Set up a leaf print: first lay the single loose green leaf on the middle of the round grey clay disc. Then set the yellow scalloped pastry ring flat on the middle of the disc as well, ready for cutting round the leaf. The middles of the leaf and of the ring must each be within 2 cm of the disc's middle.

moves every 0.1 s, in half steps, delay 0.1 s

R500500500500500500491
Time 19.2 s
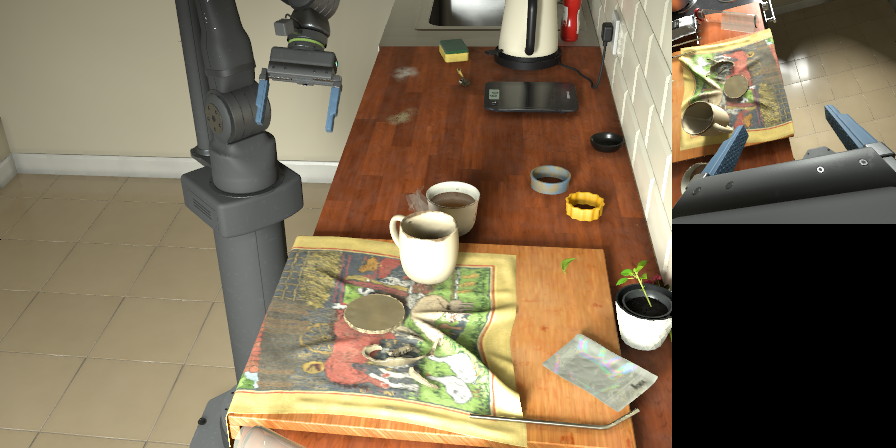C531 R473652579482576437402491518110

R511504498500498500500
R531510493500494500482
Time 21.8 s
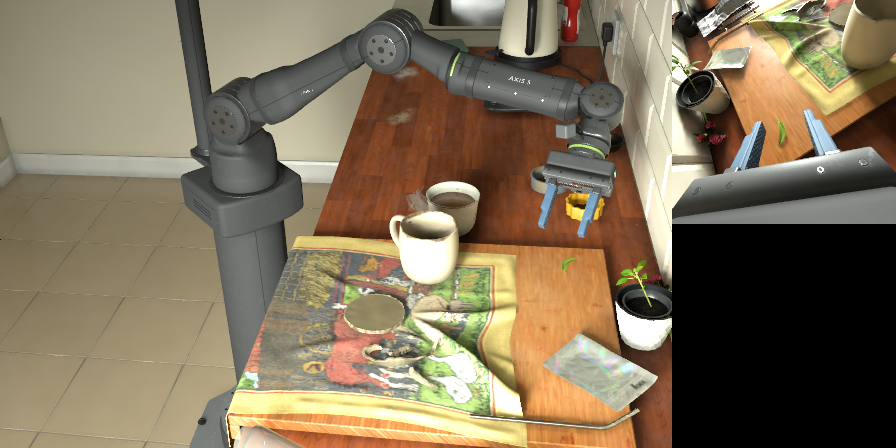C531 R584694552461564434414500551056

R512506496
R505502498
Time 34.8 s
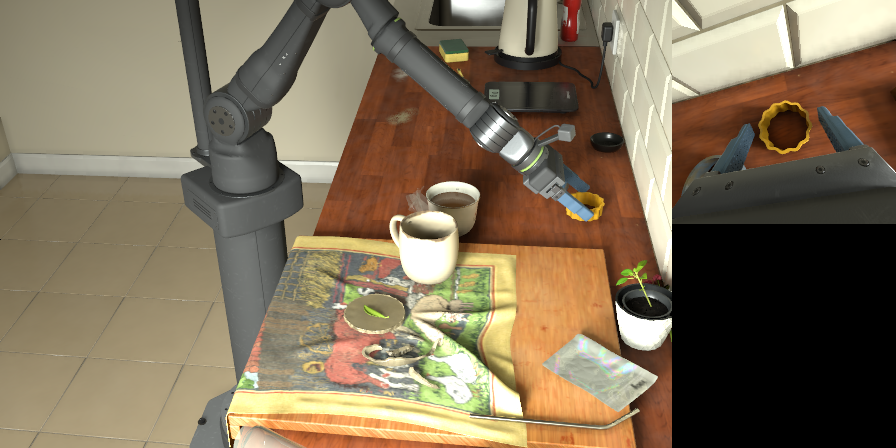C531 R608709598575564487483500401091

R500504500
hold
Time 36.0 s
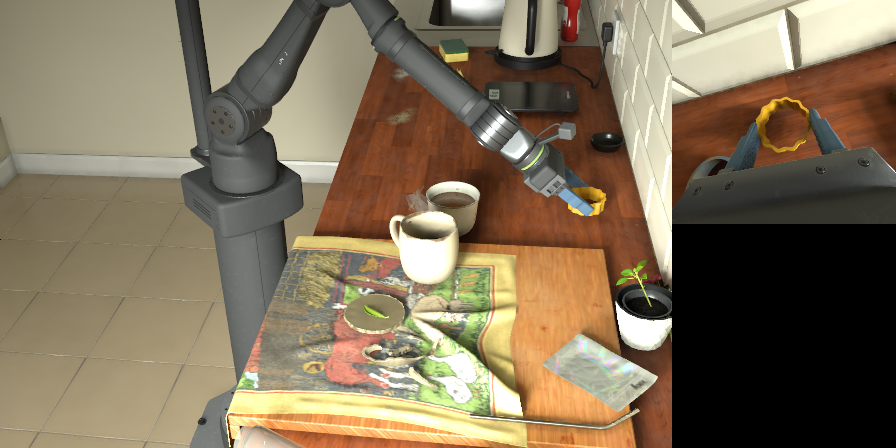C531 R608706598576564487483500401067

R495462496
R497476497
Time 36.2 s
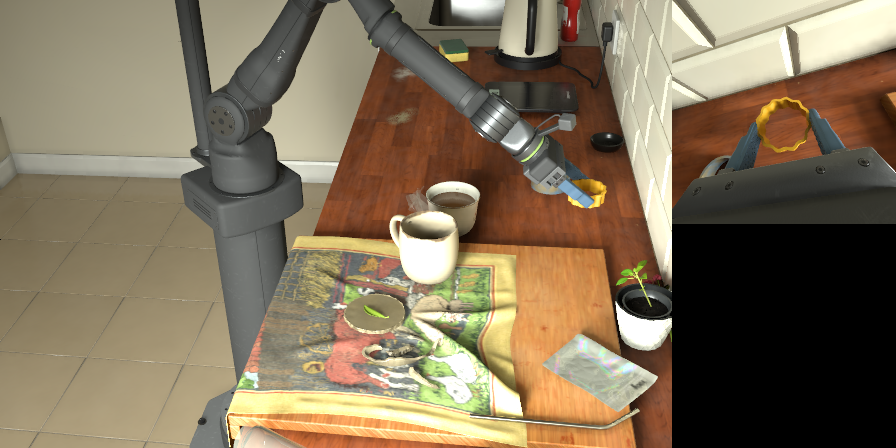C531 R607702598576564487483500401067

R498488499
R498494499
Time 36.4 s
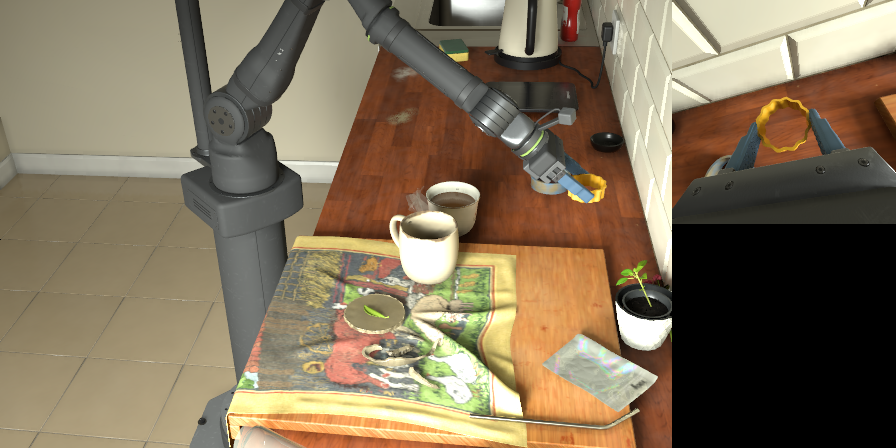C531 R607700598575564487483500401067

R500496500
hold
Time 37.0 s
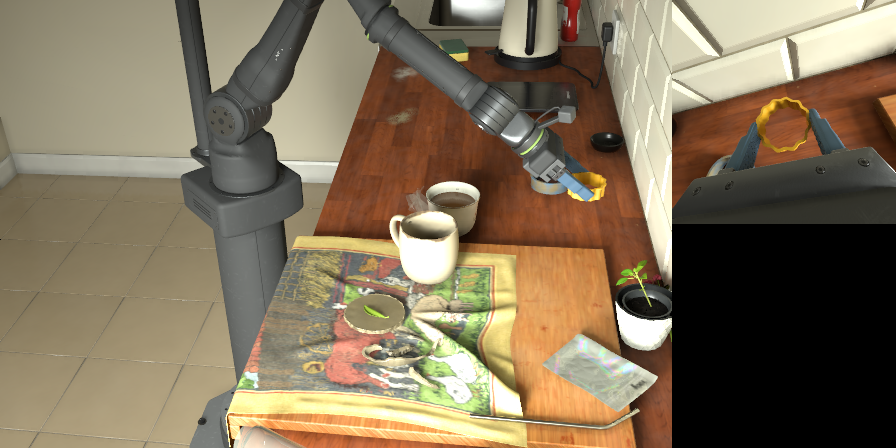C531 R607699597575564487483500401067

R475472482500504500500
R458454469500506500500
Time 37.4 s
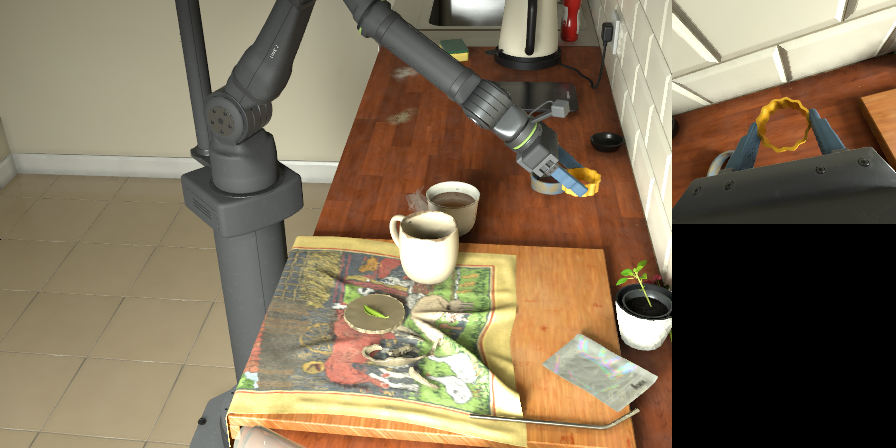C531 R602694594575564485480500402067

R435440451500504500500
R428442447500506500500
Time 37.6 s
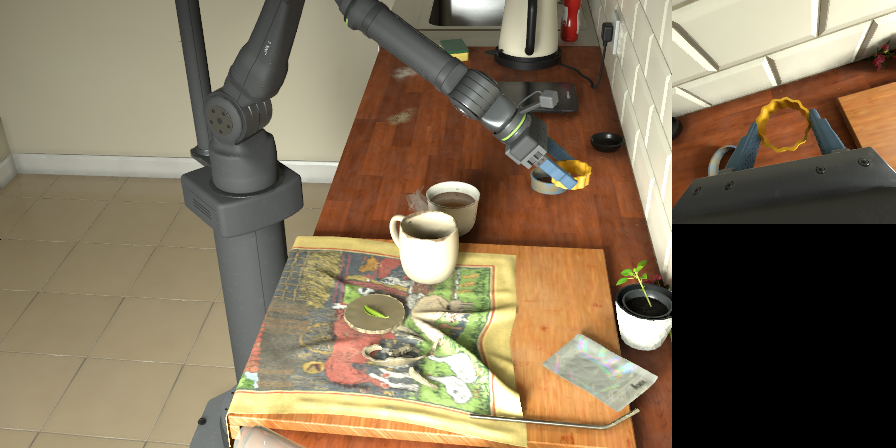C531 R595687588575564484479500402067

R428452447
R425460443499506502500
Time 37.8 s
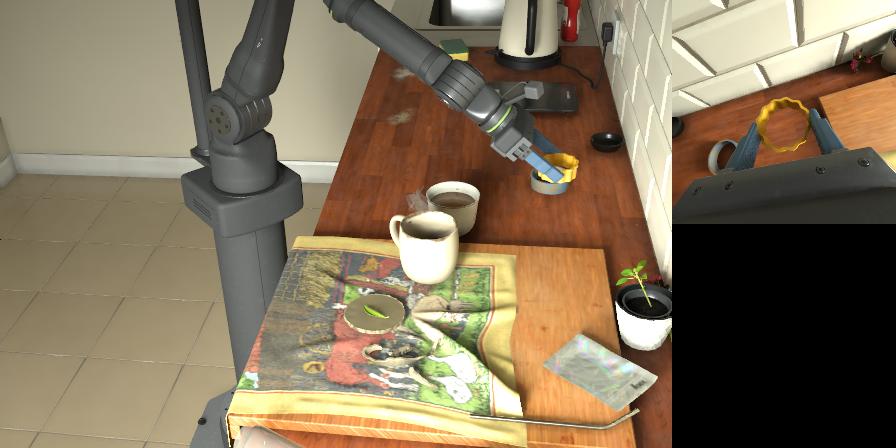C531 R587680583575564482477500403067

R422464440499508502500
R421472439500506500500
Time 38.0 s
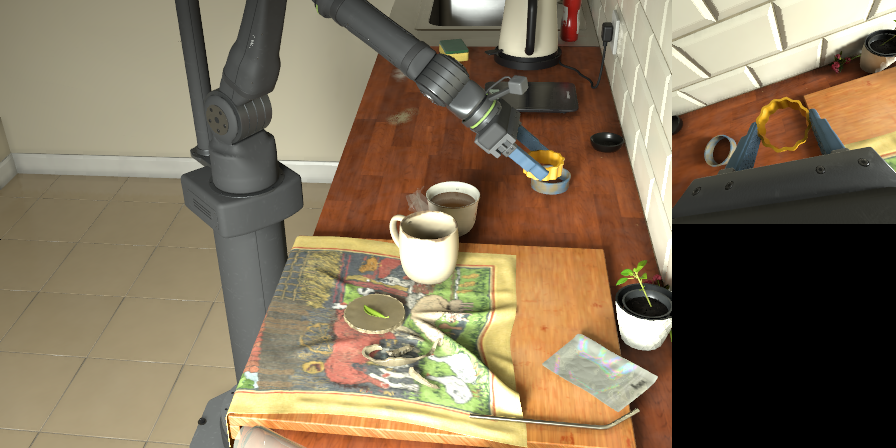C531 R577674575574564480474500403067

R417478436500506500500
R419486439500508500500
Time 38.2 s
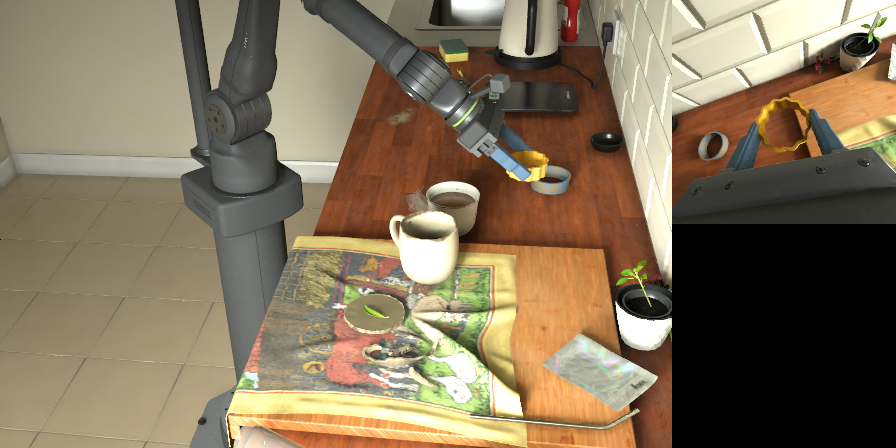C531 R570672570574564479472500404067

R419492439500510500500
R416496435500510500500
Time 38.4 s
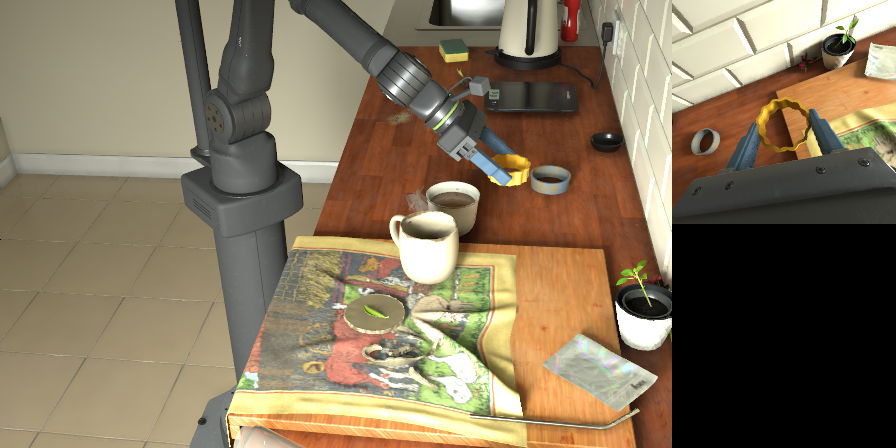C531 R561670563573564477470500405067

R416500435500510500500
R416502435500510500500
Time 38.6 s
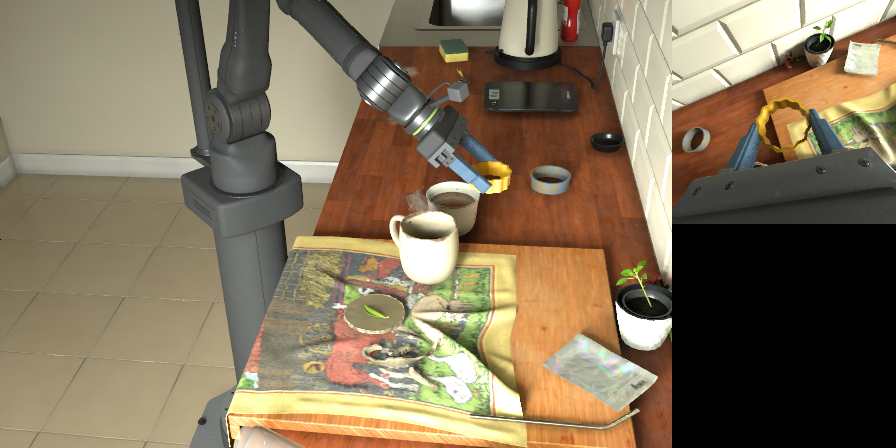C531 R552670556572564474466500406067

R417502438499508502500
R415504437499508502500
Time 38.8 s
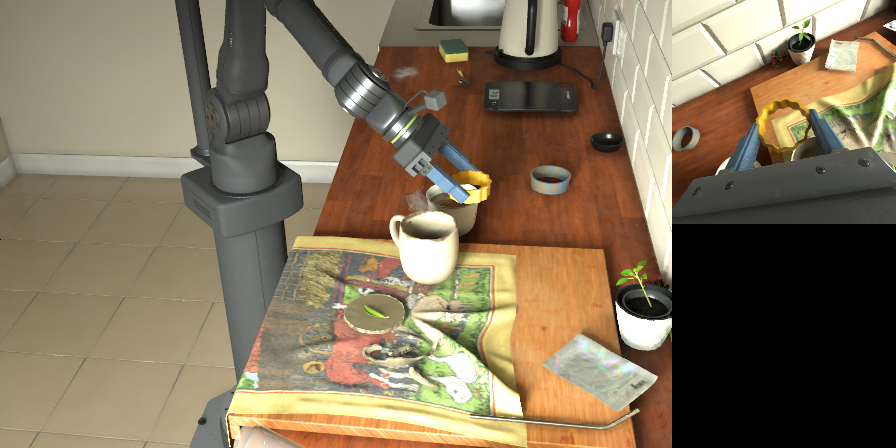C531 R540670547571564471462500407067

R417508438500510500500
R419512439500510500500
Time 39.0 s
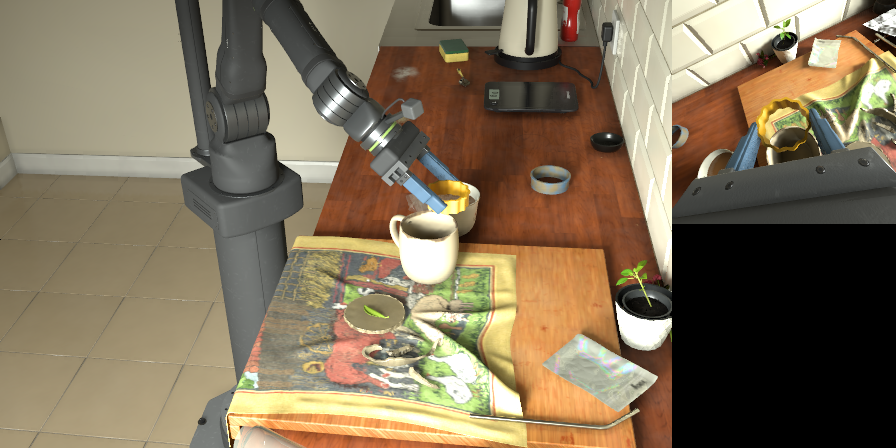C531 R531670540570564469459500409067

R421520439500508500500
R424534441500508500500
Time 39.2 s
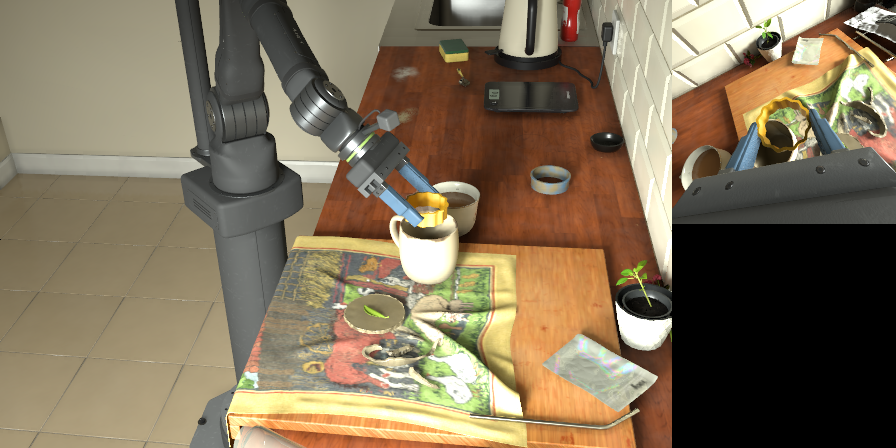C531 R524671534569564467457500410067

R427548444500508500500
R440566455500506500500
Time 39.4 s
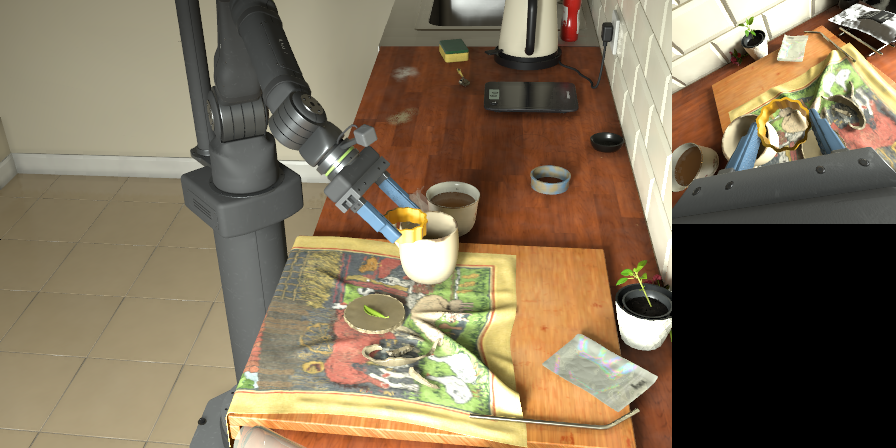C531 R516675528568564465454500411067

R454578465500506500500
R472576478
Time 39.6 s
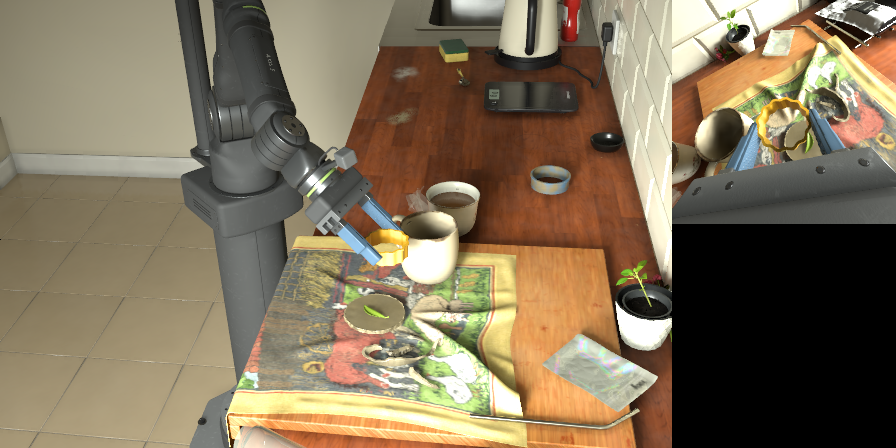C531 R509682522568564464452500412067

R485568490499502502500
R493552497
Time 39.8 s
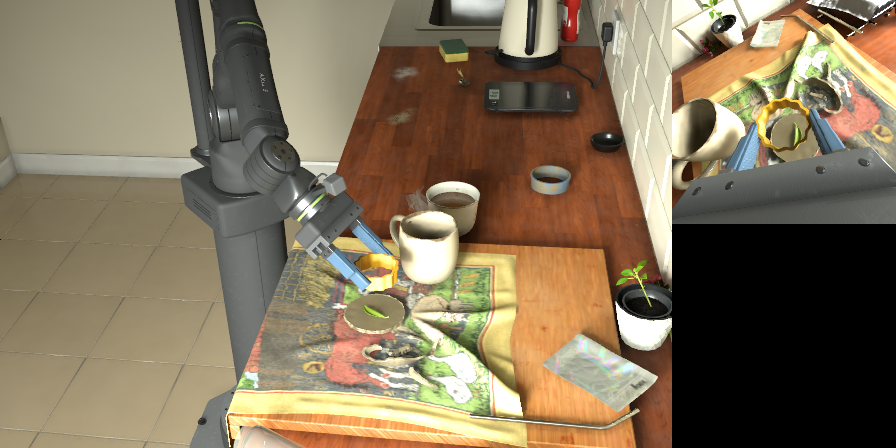C531 R505690520567564463451500413067

R498538499
R500526500
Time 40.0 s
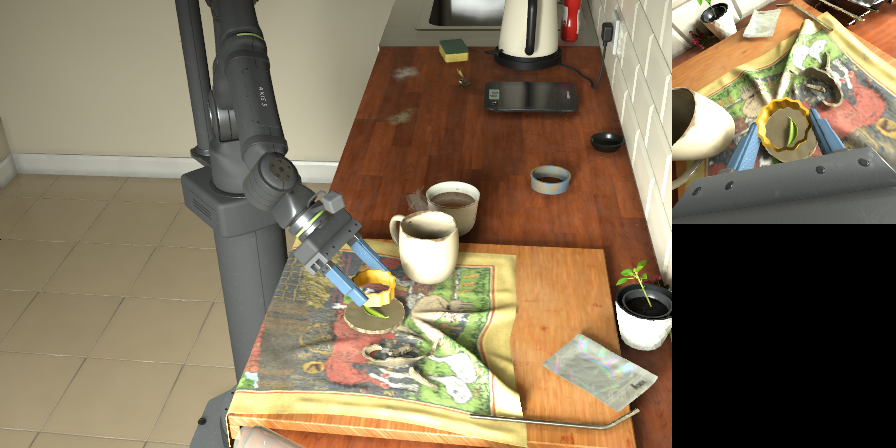C531 R505697519567564462451500413067

R500522500
R500518500
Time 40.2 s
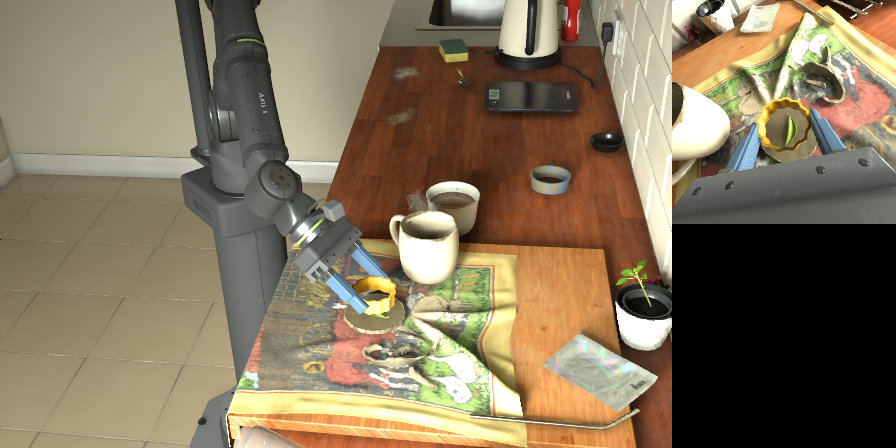C531 R505700519566564462451500413066

R500514500
R500510500
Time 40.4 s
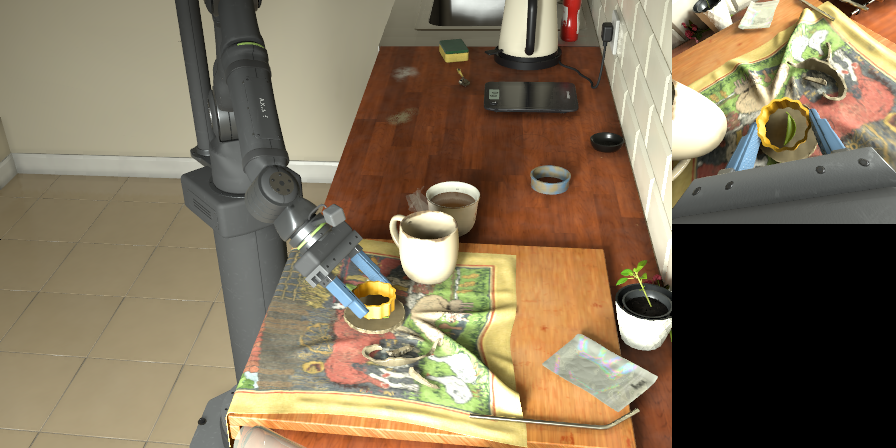C531 R505702519567564462451500413067

R500508500
hold
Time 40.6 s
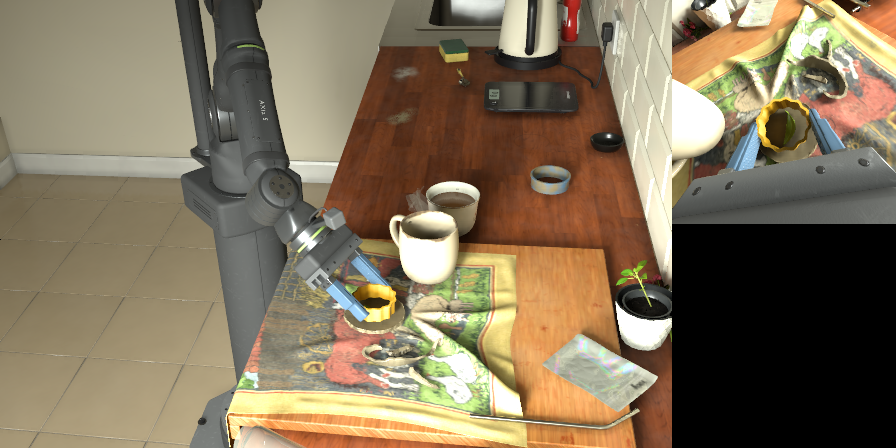C531 R505703519566564462451500413066

hold
hold
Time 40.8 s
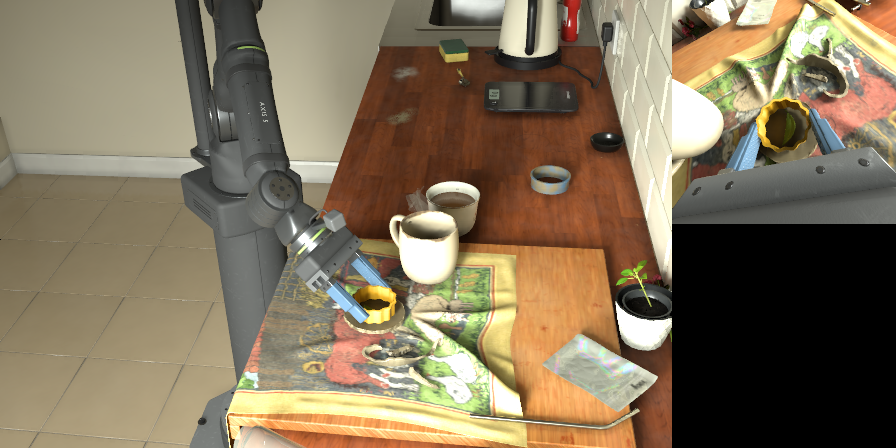C531 R505704519566564462451500413066

R500500500500500500516
R500496500
R500484500
R497466501
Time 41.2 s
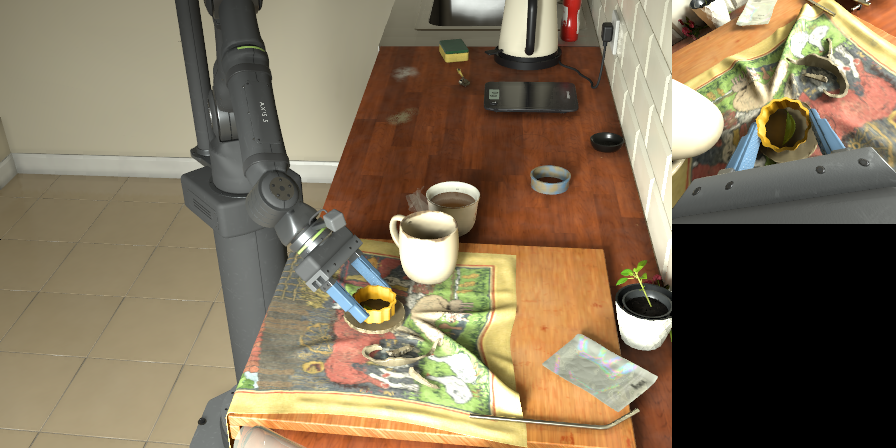C531 R505703519566564462451500413066

R486448508
R475434516500500500509
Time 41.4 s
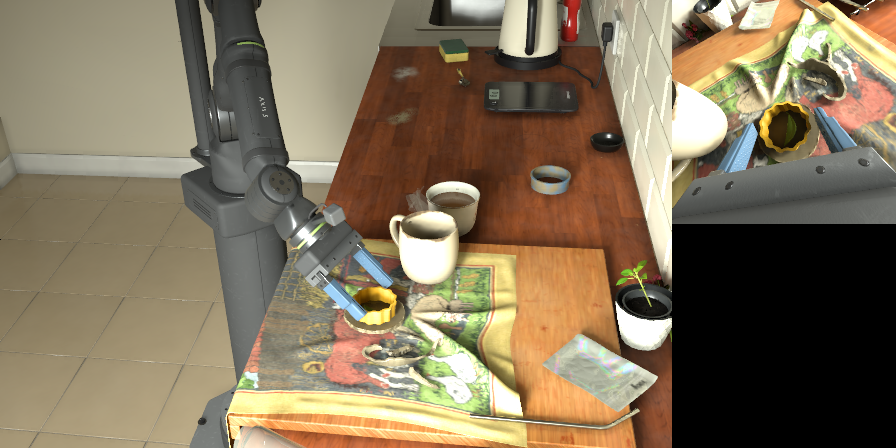C531 R504700519566564462451500413082

R464428522
R456428526500500500509
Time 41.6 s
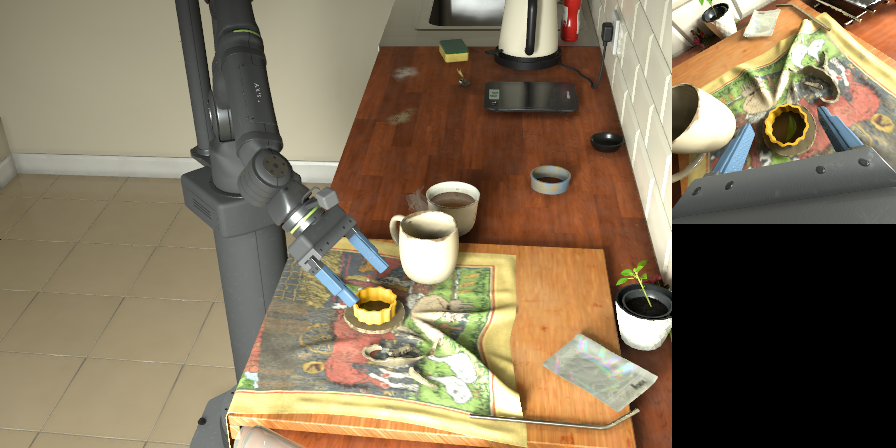C531 R502693521566564462451500413091

R456432526
R461440524500500500510
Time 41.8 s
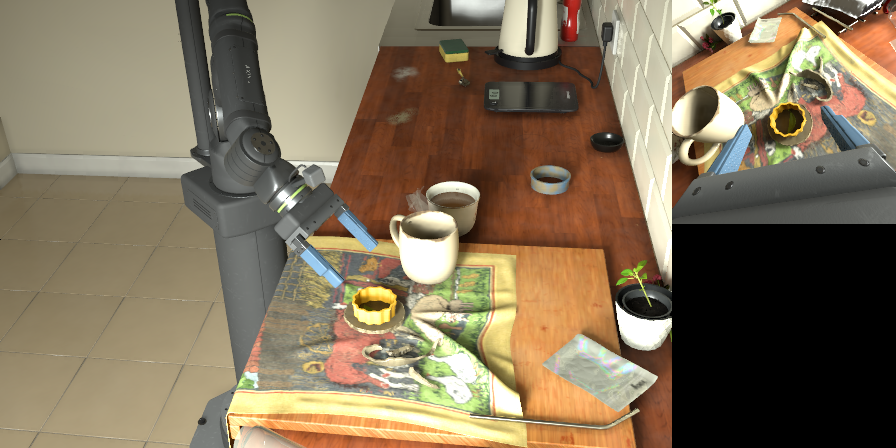C531 R497684524566564462450500413100

R469454518
R480470512
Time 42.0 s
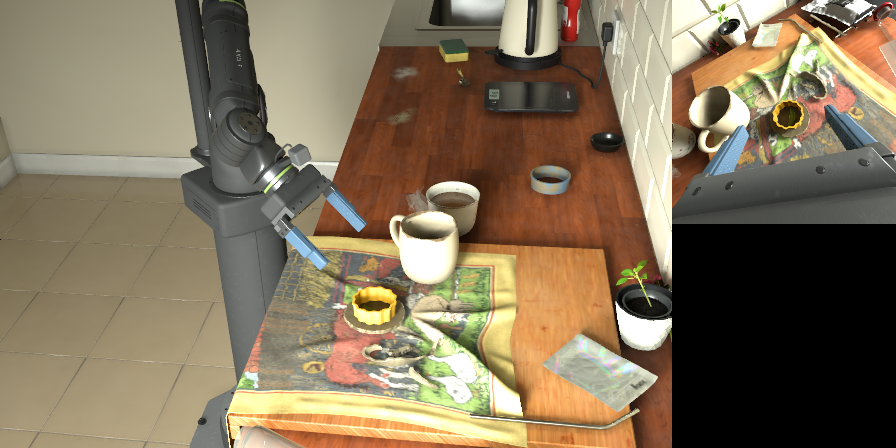C531 R492678526566564462450499413110

R490484505
hold
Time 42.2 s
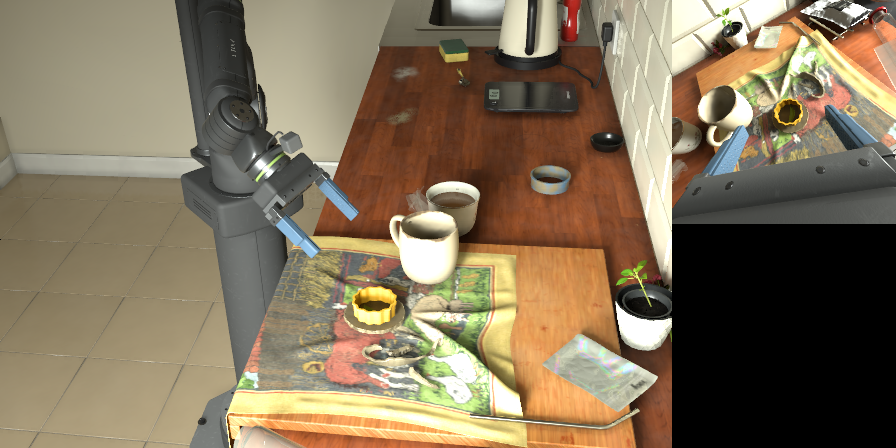C531 R490674528566564462450500413110

hold
hold
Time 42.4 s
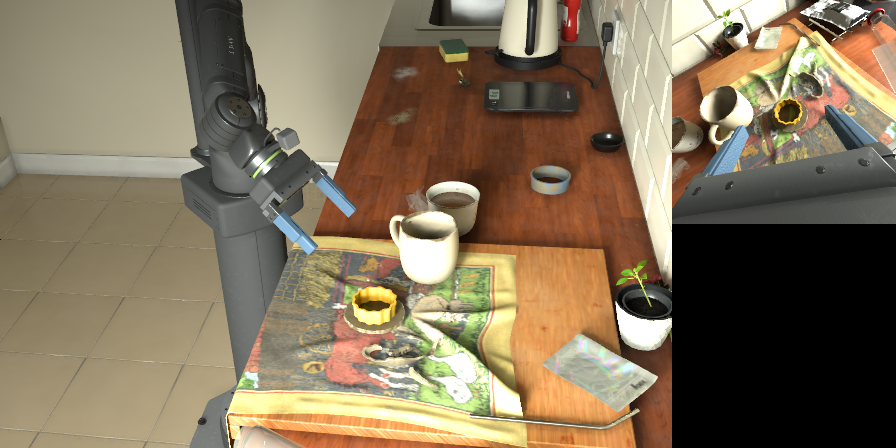C531 R489673528566564462450500413110

hold
hold
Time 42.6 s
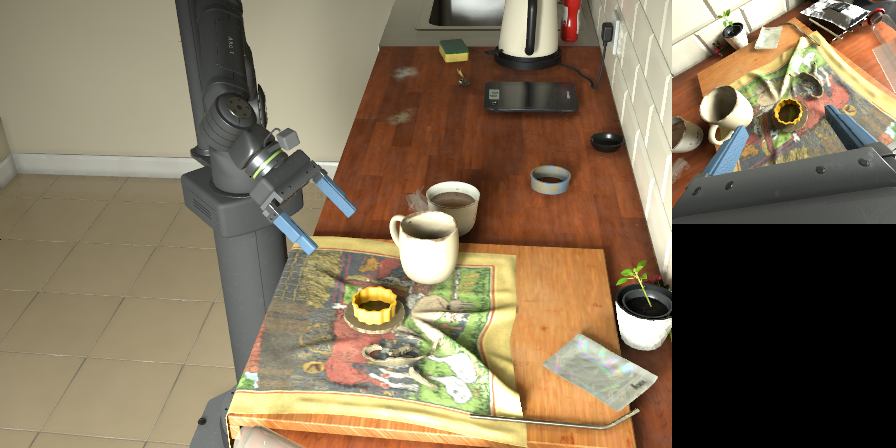C531 R489673528566564462450500413110

hold
hold
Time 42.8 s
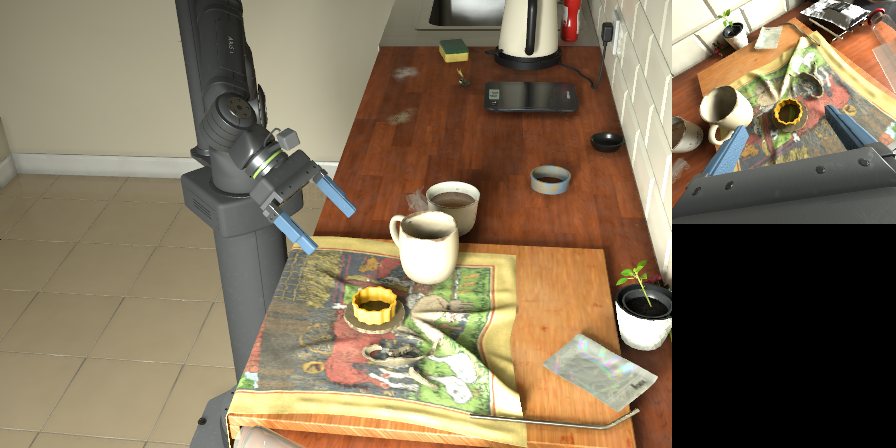C531 R489673528566564462450500413110

hold
hold
